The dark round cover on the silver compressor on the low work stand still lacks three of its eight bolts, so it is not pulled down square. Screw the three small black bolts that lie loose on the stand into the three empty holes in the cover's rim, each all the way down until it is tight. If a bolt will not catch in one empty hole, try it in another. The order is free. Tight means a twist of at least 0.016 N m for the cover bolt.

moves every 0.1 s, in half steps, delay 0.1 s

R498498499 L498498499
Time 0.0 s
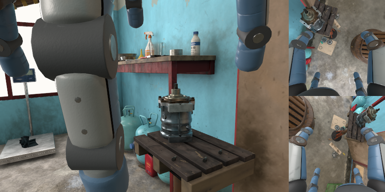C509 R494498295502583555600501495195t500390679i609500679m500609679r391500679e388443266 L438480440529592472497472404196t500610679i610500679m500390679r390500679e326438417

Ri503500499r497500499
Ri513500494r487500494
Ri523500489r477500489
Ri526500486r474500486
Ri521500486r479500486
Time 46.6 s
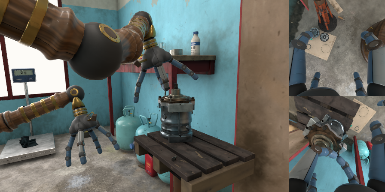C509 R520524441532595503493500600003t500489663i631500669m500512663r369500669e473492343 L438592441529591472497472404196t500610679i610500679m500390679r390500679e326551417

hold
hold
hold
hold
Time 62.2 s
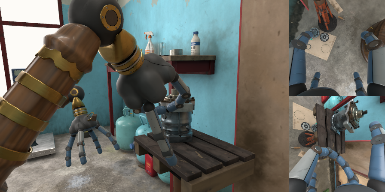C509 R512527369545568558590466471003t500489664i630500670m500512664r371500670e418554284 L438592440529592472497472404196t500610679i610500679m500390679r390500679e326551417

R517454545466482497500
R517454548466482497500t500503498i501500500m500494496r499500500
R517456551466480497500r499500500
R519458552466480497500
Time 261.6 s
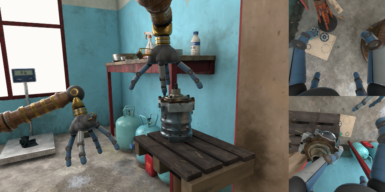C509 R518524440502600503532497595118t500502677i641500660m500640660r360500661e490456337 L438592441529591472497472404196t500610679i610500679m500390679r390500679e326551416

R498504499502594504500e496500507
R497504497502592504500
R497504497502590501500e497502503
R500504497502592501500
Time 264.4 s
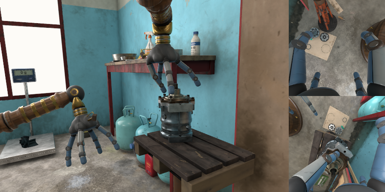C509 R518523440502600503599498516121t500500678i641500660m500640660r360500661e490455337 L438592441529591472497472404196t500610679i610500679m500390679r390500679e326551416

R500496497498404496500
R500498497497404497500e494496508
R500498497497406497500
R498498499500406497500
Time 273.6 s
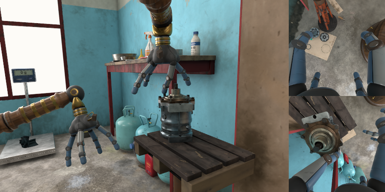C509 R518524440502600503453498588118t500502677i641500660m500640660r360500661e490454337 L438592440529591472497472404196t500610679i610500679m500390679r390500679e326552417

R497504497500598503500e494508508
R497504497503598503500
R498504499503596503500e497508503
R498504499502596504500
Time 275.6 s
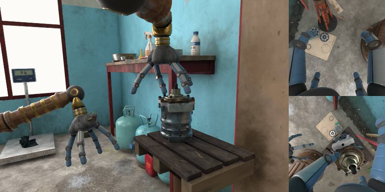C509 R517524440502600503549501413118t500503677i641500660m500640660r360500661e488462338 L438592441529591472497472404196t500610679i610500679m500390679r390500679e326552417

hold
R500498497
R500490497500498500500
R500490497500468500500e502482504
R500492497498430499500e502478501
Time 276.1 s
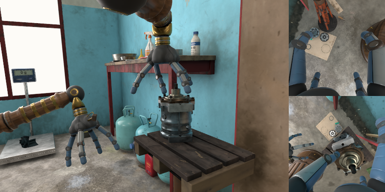C509 R517524440502600503549501413120t500501678i641500660m500640660r360500661e488462338 L438592441529591472497472404196t500610679i610500679m500390679r390500679e326552417

R500494497498410499500e499486502
R497498497498404499500
R500498497500404497500
R498498499500406497500e499494504
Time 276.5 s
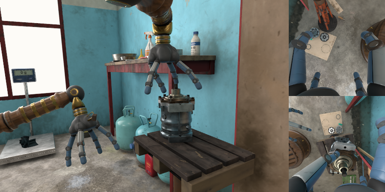C509 R517523440502600503591500458120t500500678i641500660m500640660r360500661e489459337 L438592441529591472497472404196t500610679i610500679m500390679r390500679e326551417

R500498497497406497500
R500498497497404497500
R498498499500404497500e499494504
R498498499500406497500
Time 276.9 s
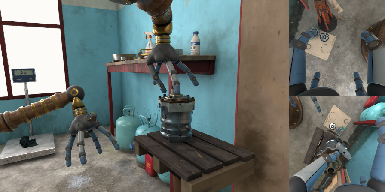C509 R518523440502600502595498530121t500500678i641500660m500640660r360500661e489458337 L438592441529591472497472404196t500610679i610500679m500390679r390500679e326551417

R500496497500406497500e499492507
R497498497498406499500
R500498497497406497500e495492506
R500500497498406496500
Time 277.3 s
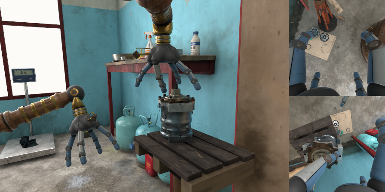C509 R518523440502600503558497581121t500500678i641500660m500640660r360500661e490456337 L438592441529591472497472404196t500610679i610500679m500390679r390500679e326551417

R498498499500404497500
R497498497498404499500e498492506
R500498497498406496500
R500496497498406496500
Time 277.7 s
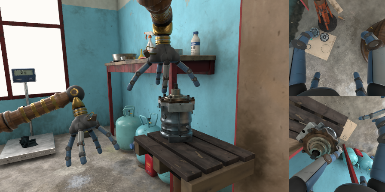C509 R517523440501600502480498598121t500500678i641500660m500640660r360500661e490454337 L438592441529592472497472404196t500610679i610500679m500390679r390500679e326552417

R498496499498406499500
R498498499500406497500e499492504
R500500497500406497500
R500498497498404496500
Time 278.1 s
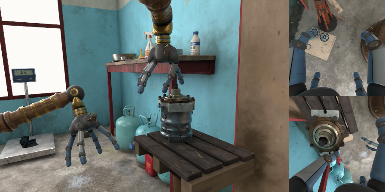C509 R517523440502600503420500560121t500500678i641500660m500640660r360500661e490453337 L438592441529591472497472404196t500610679i610500679m500390679r390500679e326552417

R498498496498404496500
R497498497500406497500e499496504
R500498497500408497500
R501496498498408496500
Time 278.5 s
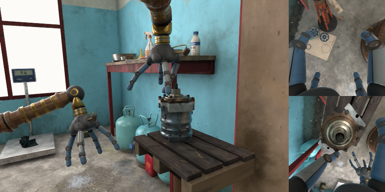C509 R517523440502600503400502490121t500500678i641500660m500640660r360500661e490453337 L438592441529591472497472404196t500610679i610500679m500390679r390500679e326552417

R500500497498424499500
R498508499500460500500e496500507
R500512497500504500500
R500506497502550501500
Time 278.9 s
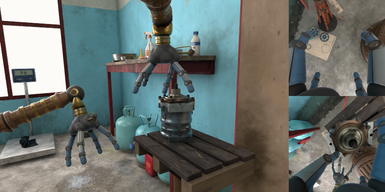C509 R517524440501600503419503441120t500501678i641500660m500640660r360500661e490452337 L438592441529591472497472404196t500610679i610500679m500390679r390500679e326551417

R498506496502582501500
R498506496502594501500e497508503
R498506496502598504500
R498504496502598504500
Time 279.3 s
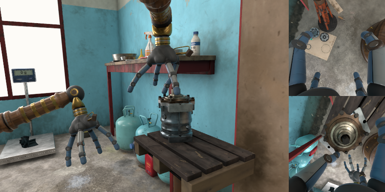C509 R517524440502600503402503479119t500502678i641500660m500640660r360500661e490453337 L438592441529591472497472404196t500610679i610500679m500390679r390500679e326552417

R498504496502598504500e496508507
R497506497500598503500
R497506497500596503500
R497504497502596504500e496508505
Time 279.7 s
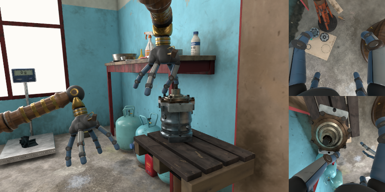C509 R518524440502600503419500558119t500502677i641500660m500640660r360500661e490454337 L438592440529591472497472404196t500610679i610500679m500390679r390500679e326551417

R498504496503598503500
R498504496502598501500
R497504497502596504500e495510509
R498504499502596504500
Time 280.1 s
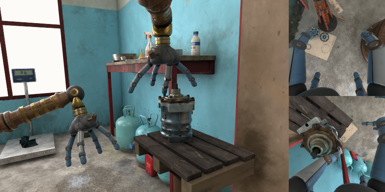C509 R518524440502600503479498598118t500502677i641500660m500640660r360500661e490456337 L438592441529591472497472404196t500610679i610500679m500390679r390500679e326552417

R498504499502596504500e495506506
R498504499502594501500
R498504499502592501500e497498503
R497504497503592503500
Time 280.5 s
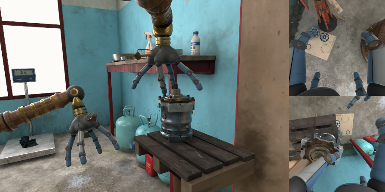C509 R518524440502600502548497588118t500502677i641500660m500640660r360500661e489456337 L438592441529591472497472404196t500610679i610500679m500390679r390500679e326551417

R500504497502594504500
R500504497502596504500e495508506
R497504497503596503500
R498504496503596503500
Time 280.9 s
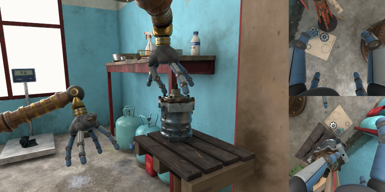C509 R518524440502600502594498535117t500503677i641500660m500640660r360500661e489456337 L438592441529591472497472404196t500610679i610500679m500390679r390500679e326552417

R498504496502598504500e496508505
R498504496502598504500
R497504497502596501500
R497504497500596503500e493510505
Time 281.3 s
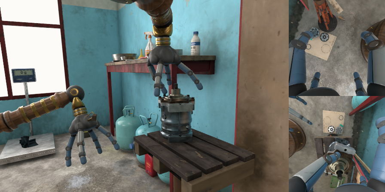C509 R518525440502600503596499472117t500504677i641500660m500640660r360500661e489458337 L438592441529591472497472404196t500610679i610500679m500390679r390500679e326551417

R498504499502598504500
R500502497502572501500e491528508
R498502496500532500500
R497504497500508500500
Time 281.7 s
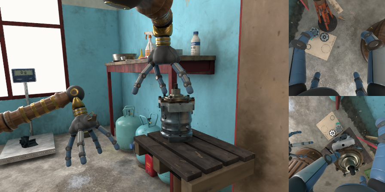C509 R518524440502600503551501414118t500503677i641500660m500640660r360500661e489461338 L438592441529591472497472404196t500610679i610500679m500390679r390500679e326552417

hold
hold
R498496496
R498490496500494500500
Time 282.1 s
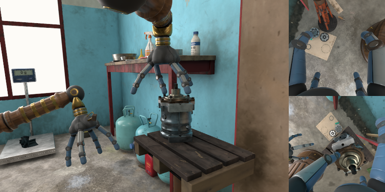C509 R518525440502600503549501413117t500503677i641500660m500640660r360500661e488462338 L438592441529591472497472404196t500610679i610500679m500390679r390500679e326551417

R500490497500460500500e502482501
R498494499500424497500e503478503
R500496497500408497500
R498498496498404499500
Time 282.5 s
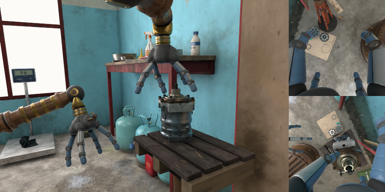C509 R518523440502600503572500431120t500500678i641500660m500640660r360500661e489459337 L438592441529591472497472404196t500610679i610500679m500390679r390500679e326552417

R500498497498404499500
R498498499498406496500e498490506
R498498499498406496500
R500496497500404497500
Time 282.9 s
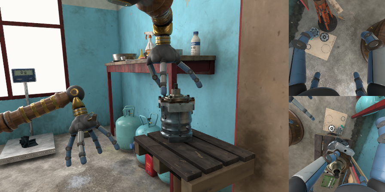C509 R517524440502600503600498497121t500500678i641500660m500640660r360500661e489458337 L438592441529591472497472404196t500610679i610500679m500390679r390500679e326551417

R498498499498404499500e496496507
R500498497497406497500
R498498499498406496500e498492506
R498498499500406497500
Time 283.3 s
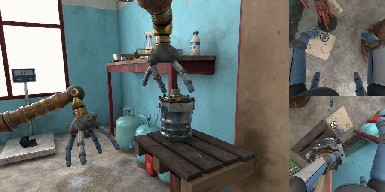C509 R517523440502600502576497565121t500500678i641500660m500640660r360500661e490456337 L438592441529591472497472404196t500610679i610500679m500390679r390500679e326552417

R500498497498406499500
R500498497498406499500e496494507
R497498497498404496500
R500496497498404496500
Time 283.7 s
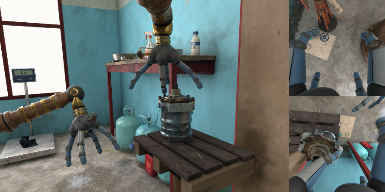C509 R517524440501600503513497599121t500500678i641500660m500640660r360500661e490455337 L438592441529591472497472404196t500610679i610500679m500390679r390500679e326551417

R500498497500406497500e499494507
R500498497500406497500
R500498497498406496500
R500500497497406497500e495494506
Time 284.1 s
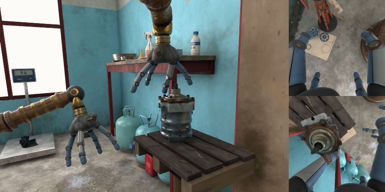C509 R518523440502600503443499582121t500500678i641500660m500640660r360500661e490454337 L438592441529591472497472404196t500610679i610500679m500390679r390500679e326551417

R498498499498406499500
R498496499500406497500
R497498497500406497500
R498498496498408496500e498496506
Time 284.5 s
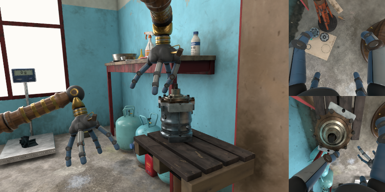C509 R517523440502600503403501524121t500500678i641500660m500640660r360500661e490453337 L438592441529591472497472404196t500610679i610500679m500390679r390500679e326552417

R500498497498410496500
R500496497500410497500
R500502497498426499500e496500505
R500508497500464500500
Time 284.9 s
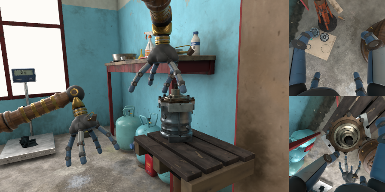C509 R517523440502600503411503455121t500500678i641500660m500640660r360500661e490452337 L438592441529591472497472404196t500610679i610500679m500390679r390500679e326551417

R498510499500510500500
R498506499502554501500
R498506499502584501500e495508506
R498506496503596503500
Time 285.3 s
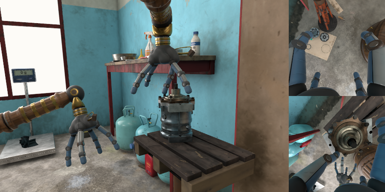C509 R518524440502600503410503456120t500501678i641500660m500640660r360500661e490453337 L438592441529591472497472404196t500610679i610500679m500390679r390500679e326552417

R498504496502598504500e497506500
R498504496502598504500
R497504497500596503500
R497504497500596503500e493506505
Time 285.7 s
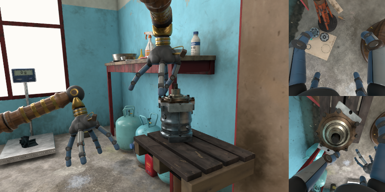C509 R518524440502600503404501527119t500502677i641500660m500640660r360500661e490453337 L438592441529591472497472404196t500610679i610500679m500390679r390500679e326552417

R497504497502598504500
R498504496502598504500
R498506496500596503500e495508503
R497504497502596501500
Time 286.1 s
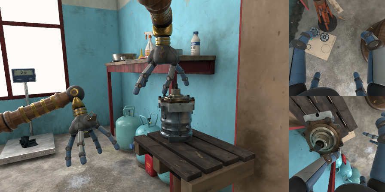C509 R518524440502600503447499584119t500502677i641500660m500640660r360500661e490455337 L438592441529591472497472404196t500610679i610500679m500390679r390500679e326551417

R496504499503598503500
R498504499502598504500e493510505
R498504499502596504500
R498504499503594503500
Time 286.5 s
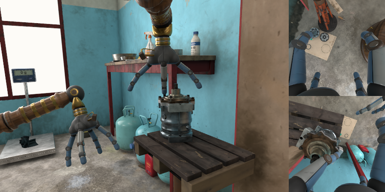C509 R518525440502600503517497599118t500503677i641500660m500640660r360500661e490456337 L438592440529591472497472404196t500610679i610500679m500390679r390500679e326552417

R498504496503592503500e500500503
R498504496500590503500
R500504497500592503500e495500506
R498504499503596503500
